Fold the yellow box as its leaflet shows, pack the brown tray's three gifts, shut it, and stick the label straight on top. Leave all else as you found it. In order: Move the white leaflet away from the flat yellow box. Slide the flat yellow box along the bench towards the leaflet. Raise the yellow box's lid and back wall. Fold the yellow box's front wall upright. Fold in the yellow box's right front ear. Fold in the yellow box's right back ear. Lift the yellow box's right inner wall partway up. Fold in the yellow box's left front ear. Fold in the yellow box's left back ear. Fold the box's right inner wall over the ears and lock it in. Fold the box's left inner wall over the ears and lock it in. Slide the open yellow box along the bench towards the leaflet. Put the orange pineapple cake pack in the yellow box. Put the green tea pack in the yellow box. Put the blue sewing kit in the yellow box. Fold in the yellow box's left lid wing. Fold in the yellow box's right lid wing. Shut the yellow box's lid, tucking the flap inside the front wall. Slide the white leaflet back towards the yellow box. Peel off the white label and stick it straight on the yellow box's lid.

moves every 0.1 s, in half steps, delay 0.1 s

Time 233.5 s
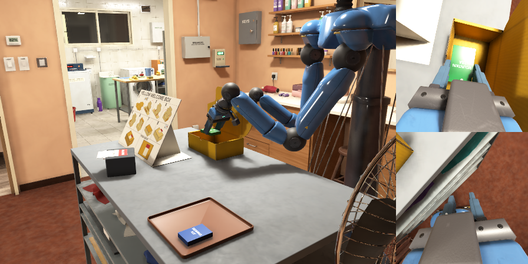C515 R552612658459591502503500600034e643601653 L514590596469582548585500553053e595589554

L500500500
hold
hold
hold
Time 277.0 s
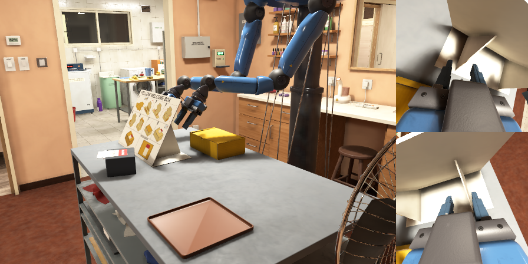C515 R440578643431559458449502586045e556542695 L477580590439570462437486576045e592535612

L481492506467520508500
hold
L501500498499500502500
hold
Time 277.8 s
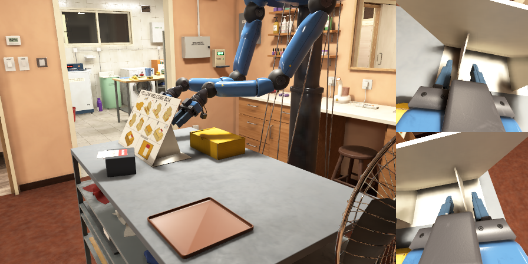C515 R438579643430558457447500585045e554542694 L472580590431558457447500585045e592535613

R470526480 L468522479
R470524480497498500500 L470522480
R473522483 L473520483
R486512492500500500500 L484510488
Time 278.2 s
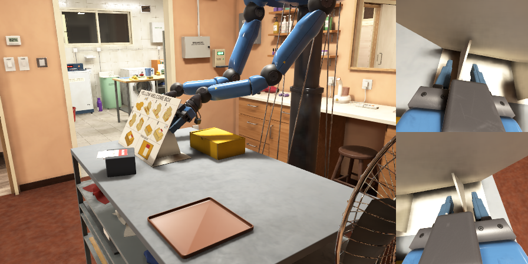C515 R431585638431557456447500585045e546539691 L465585585431558457447500585045e582529611

L495502496
R502498501
R502498501500500500460 L503498502502500501460
R500498500500500500460 L502500501500500500460
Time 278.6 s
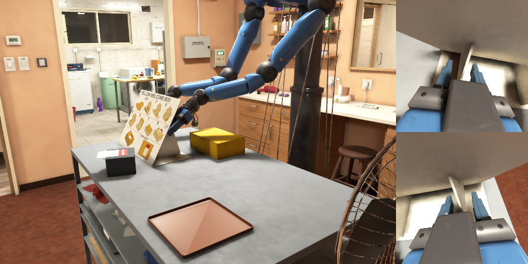C515 R429587637431557456447500584045e544537690 L463587583431558457447500585045e579526610

R500500500500500500460 L500500500500500500460
R500500500500500500460
R500500500
L502500501500500500468
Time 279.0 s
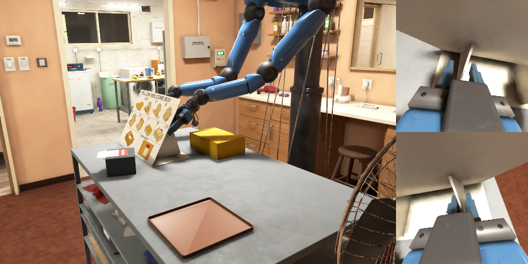C515 R429587637431557456447500585012e544537690 L463587584431558457447500585032e579526610

hold
hold
L500500500
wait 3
R501490498 L500490500
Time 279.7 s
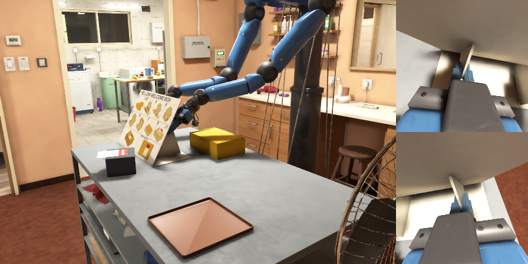C515 R429587637431557456447500585007e543537690 L463587584431558457447500585007e579526610

R502480497 L502480497
R512478487 L514478488
R527486477 L527484477
R537492470 L534492470
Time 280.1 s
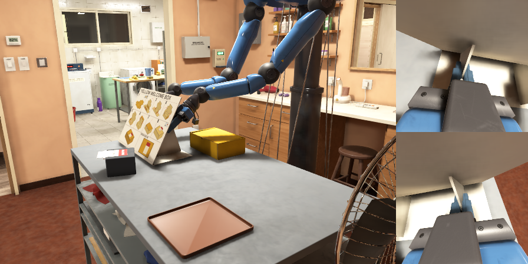C515 R431584635431558456446500584007e546538690 L465584582431558457447500585007e584530609

R540494465 L538496466
R539496464 L539498464499500502500
R539500464 L539498464
R538500466 L538498466
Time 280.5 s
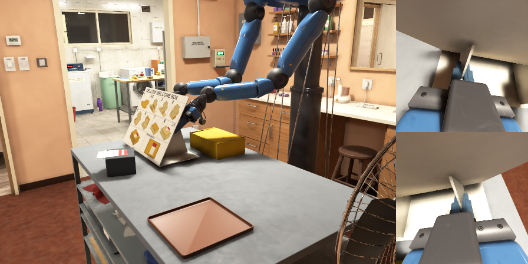C515 R438583628431557457447500585007e550540689 L472583575431558457447500585007e591534607

R539498467 L538498466
R539498467 L538500466
R538500468 L536502467
R525508479 L524508478
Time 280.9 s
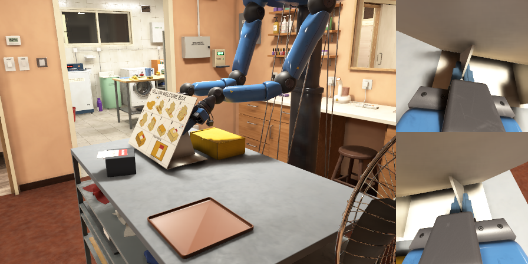C515 R448583620431557457447500585007e556541688 L481583566431558457447500585007e601539605

R513514489 L510512490
R502514497 L502514497
R500514500500498500533 L500514500500500500533
hold
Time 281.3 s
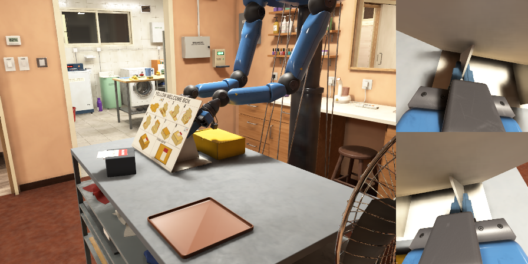C515 R450586617431557456447500585007e557542688 L484586564431558457447500585007e602539605

hold
hold
hold
hold
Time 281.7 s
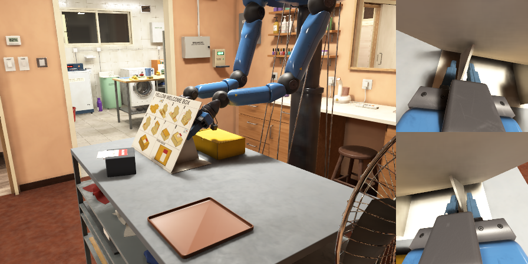C515 R450587618431557456446500584031e556541688 L484587564431558457447500585036e602539605

hold
hold
R516486509 L516486512
R532474521 L532474521
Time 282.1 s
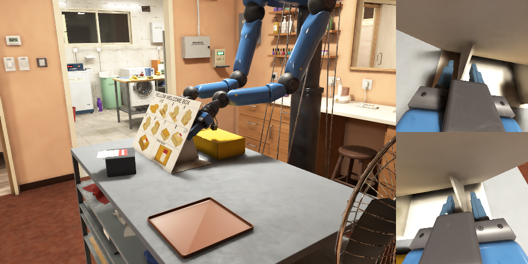C515 R450586618431557456446500584040e558542689 L484586564431558457447500585040e604540605

R539468524 L538468523
R538468523 L538466523
R536468522 L538470523
R535468526501500498490 L540472517500500500472
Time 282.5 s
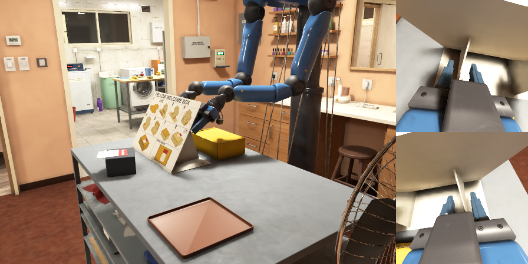C515 R458580622431557456446500584040e564544693 L491580569431558457447500585040e611542607

R544454542504500491500 L561470488503500500500
R553436559509500484500 L585468458504498498500
R559426565513502482500 L596468447504498498500
R561424565513502482500 L600466445506500499500
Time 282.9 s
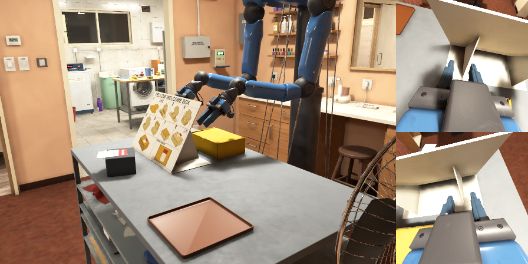C515 R469568634436565459446500584032e574546700 L508573565431560458447498585023e628545609

R560426567513500479500 L600468445506500499500
R557426567513500479500 L596468447504498498500
R556428569513500479500 L596468447502498497500
R553434563511500481500 L596468447
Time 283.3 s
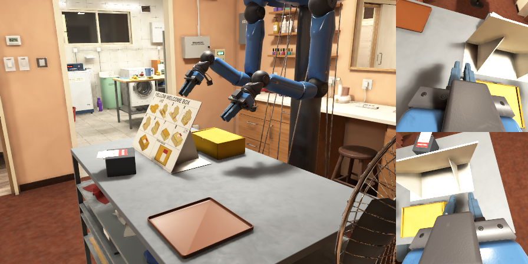C515 R482553647444575465447500585030e576546702 L528566555432562461447496585012e638546612

R533458539508500489500 L599466446501500498500
R511486513 L601466447
R500498500501502498500 L601466447500498497500
L598466448501498496500
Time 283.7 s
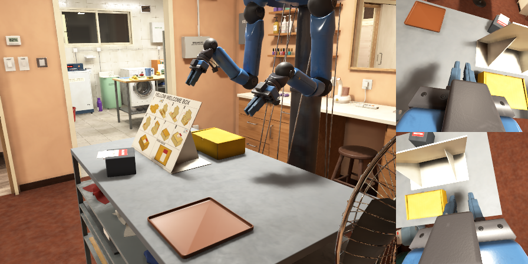C515 R489543656451582469447500585030e574546701 L552557542432563462447495585012e644545621

L598466448501500496500
L601466447498500496500
L602466449497500498500
L602464449497500498500
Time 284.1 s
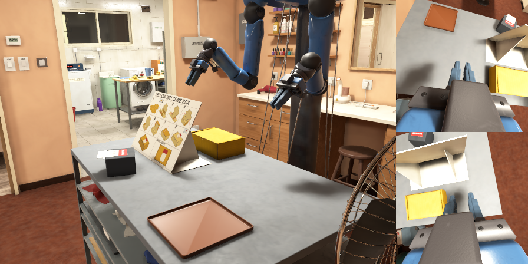C515 R489544655451582469447500585030e574546701 L572551533434564462448497585012e640545622

L602464449497500498500
L594468453498500496500
L557482470
L519494487
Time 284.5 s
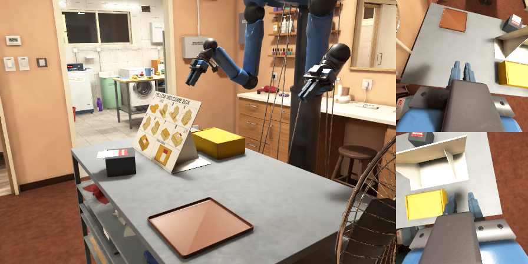C515 R489544655451582469447500585030e574546701 L594543523434564461448499586012e635546614

R499500502
hold
hold
hold
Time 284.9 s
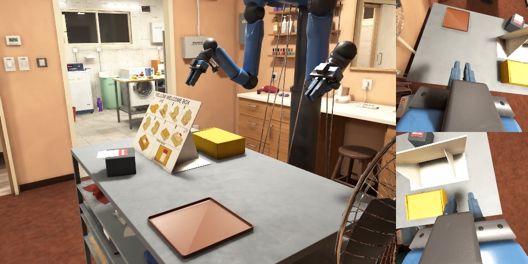C515 R489544655451582469447500585030e574546701 L596542521435565461448499585012e635546612

B500499501
B498496503
B496493505
B494489508
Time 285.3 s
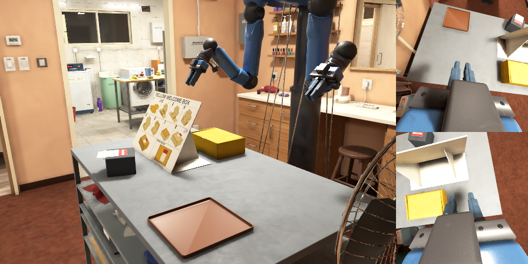C515 R489544655451582469447500585030e573546702 L597542522435565460447499585012e636546614

B492485512
B489481515
B488477517
B486474520
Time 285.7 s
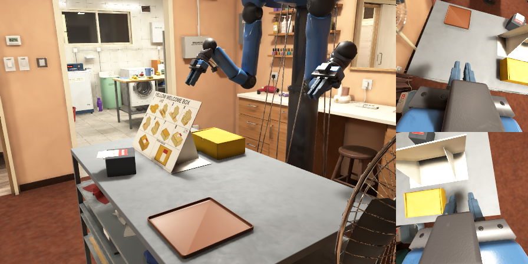C515 R489544658452582468444500583030e572546707 L601542528436565458445499583012e637546621

B485471522
B483468524
B482465527
B481463529
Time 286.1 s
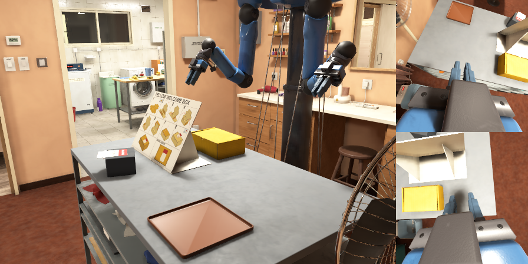C515 R489544663455582465439500579030e568546718 L610542541439565454439499579012e639546636

B480460530
B478459532
B477457534
B477455534
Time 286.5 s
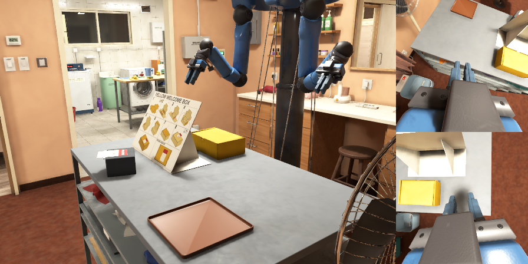C515 R488544670458582460431500573030e562546732 L620542560444565448432499573012e640546658

B477454535
B476454536
B476453536
B476453536
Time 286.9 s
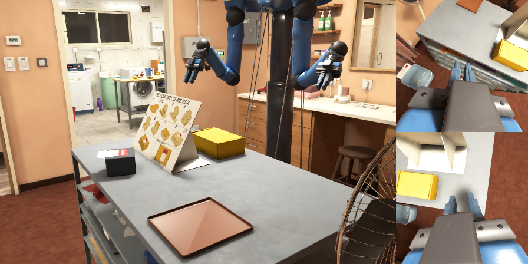C515 R487543678463582456424500565030e554546747 L630542583450565443424499565012e639546682

B476453536
B476453535
B477455534
B478456534
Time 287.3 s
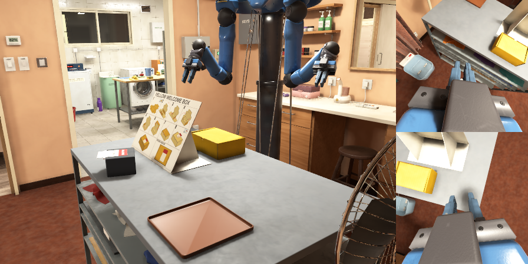C515 R484543687468582452417500556030e543546763 L637542608457565437417499556012e635546707

B478457533
B479459531
B480462530
B481464528
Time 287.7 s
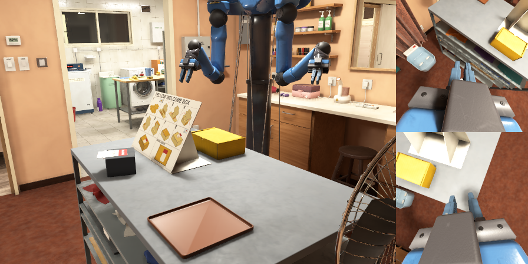C515 R480544695474582449411500546030e529546778 L641542634464565433412500547012e627546735

B482466526
B484469523
B486473521
B487476519
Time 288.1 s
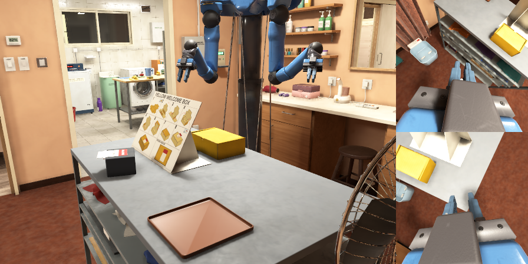C515 R478543699477582447408500540030e521546784 L642542650469565430408500540012e622546747

B489479516
B491483513
B493487510
B494491508
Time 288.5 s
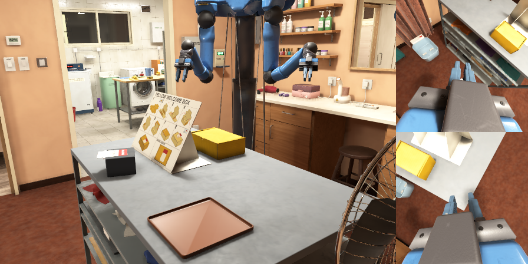C515 R475544703480582446406500535030e514546790 L642542663473565429406500535012e617546759

B497495505
B499497502
B499496503
B497492509
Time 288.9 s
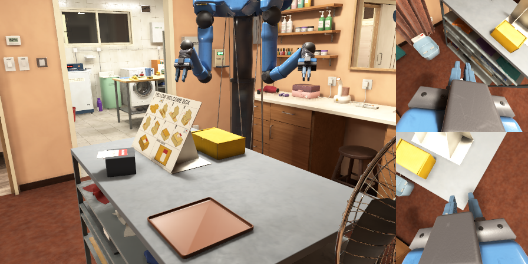C515 R475543703481582446406500533030e512546791 L642542665474565428406499534012e616546761

B495487516
B493481521
L496496507498500499500 B491476527
B489471533
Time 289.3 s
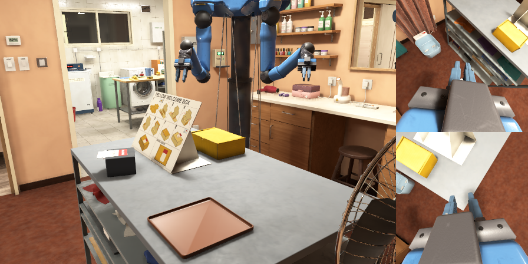C515 R475544702484582445404500528030e506546793 L644542673478565427404499529012e611546770

B488467538
B487463542
B486460546
B485457549
